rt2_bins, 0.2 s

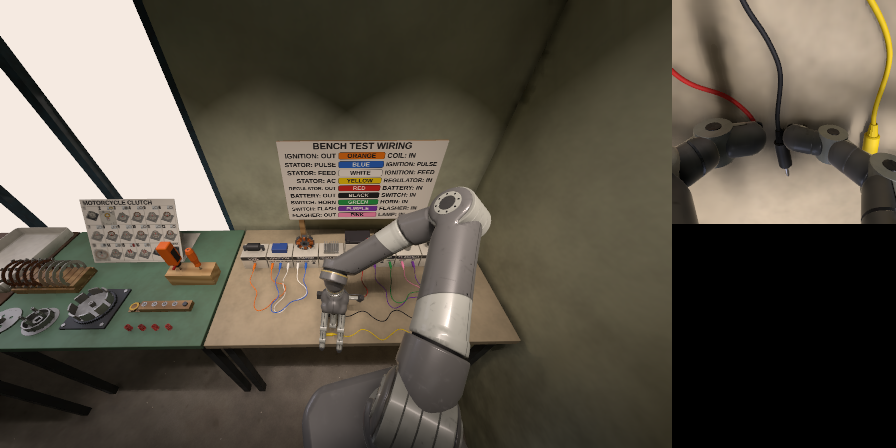R 451 41 5, -3 1 -100, -94 35 3, 12, tips 0 -26 157, 30 124 157, 0 9 160, -30 124 157. Base. Camera 21 138 907, 71 -17 -68, -23 -97 0

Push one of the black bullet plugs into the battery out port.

0 128 128 128 128 128 128 240 128 128 128 128 128 128 128 126 128 128 128 128 128 128 128
